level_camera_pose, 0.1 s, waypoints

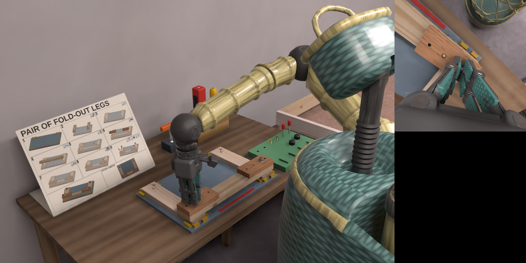R -60 766 1058, 0 100 0, -40 1 -92, 10. Camera 862, -2 46 89, 100 5 0
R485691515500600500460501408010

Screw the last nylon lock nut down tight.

R485691515501600501405501469000
